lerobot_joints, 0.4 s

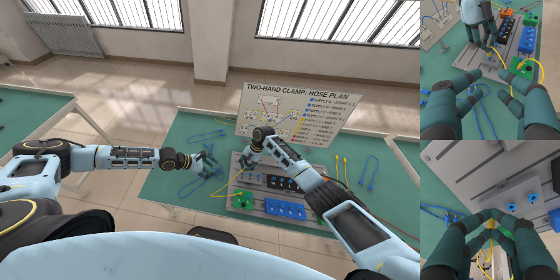R joints 42 14 -52 59 54 -88 151, 479 -110 94, -22 13 -97, -50 -87 -1, 0, tips 19 -3 131, 19 7 133, -19 8 132, -19 -4 132. L joints 53 56 -97 112 68 -13 74, 402 48 177, 27 -75 -61, -94 -34 0, 23, tips 19 20 131, 19 -19 131, -19 -19 131, -19 19 131. Torso joints 887. Base. Camera 126 15 766, 58 11 -81, 18 -98 0
{"right_j1.pos": 41.9, "right_j2.pos": 14.4, "right_j3.pos": -52.1, "right_j4.pos": 59.0, "right_j5.pos": 53.6, "right_j6.pos": -88.4, "right_j7.pos": 150.7, "right_grip.pos": 0, "right_thumb_x.pos": 18.6, "right_thumb_y.pos": -3.3, "right_thumb_z.pos": 131.2, "right_index_x.pos": 18.6, "right_index_y.pos": 6.6, "right_index_z.pos": 132.9, "right_middle_x.pos": -18.6, "right_middle_y.pos": 8.4, "right_middle_z.pos": 131.6, "right_ring_x.pos": -18.6, "right_ring_y.pos": -4.0, "right_ring_z.pos": 132.1, "left_j1.pos": 53.5, "left_j2.pos": 56.1, "left_j3.pos": -97.5, "left_j4.pos": 112.4, "left_j5.pos": 67.8, "left_j6.pos": -12.8, "left_j7.pos": 73.9, "left_grip.pos": 20, "left_thumb_x.pos": 18.6, "left_thumb_y.pos": 19.5, "left_thumb_z.pos": 130.6, "left_index_x.pos": 18.6, "left_index_y.pos": -19.4, "left_index_z.pos": 130.9, "left_middle_x.pos": -18.6, "left_middle_y.pos": -18.7, "left_middle_z.pos": 130.8, "left_ring_x.pos": -18.6, "left_ring_y.pos": 19.2, "left_ring_z.pos": 130.8, "t1.pos": 887.0, "forward.pos": 0.0, "left.pos": 0.0, "turn_left.pos": 0.0}

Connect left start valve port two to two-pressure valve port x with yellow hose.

{"right_j1.pos": 41.1, "right_j2.pos": 14.9, "right_j3.pos": -52.1, "right_j4.pos": 58.8, "right_j5.pos": 53.4, "right_j6.pos": -87.6, "right_j7.pos": 150.1, "right_grip.pos": 0, "right_thumb_x.pos": 18.6, "right_thumb_y.pos": 3.7, "right_thumb_z.pos": 128.2, "right_index_x.pos": 18.6, "right_index_y.pos": -6.4, "right_index_z.pos": 126.8, "right_middle_x.pos": -18.6, "right_middle_y.pos": -1.6, "right_middle_z.pos": 127.6, "right_ring_x.pos": -18.6, "right_ring_y.pos": 7.0, "right_ring_z.pos": 127.1, "left_j1.pos": 53.6, "left_j2.pos": 56.0, "left_j3.pos": -97.5, "left_j4.pos": 112.3, "left_j5.pos": 68.0, "left_j6.pos": -12.8, "left_j7.pos": 73.8, "left_grip.pos": 20, "left_thumb_x.pos": 18.6, "left_thumb_y.pos": 19.3, "left_thumb_z.pos": 130.5, "left_index_x.pos": 18.6, "left_index_y.pos": -19.2, "left_index_z.pos": 130.9, "left_middle_x.pos": -18.6, "left_middle_y.pos": -17.9, "left_middle_z.pos": 130.8, "left_ring_x.pos": -18.6, "left_ring_y.pos": 19.3, "left_ring_z.pos": 130.7, "t1.pos": 886.8, "forward.pos": -0.1, "left.pos": 0.0, "turn_left.pos": 0.0}
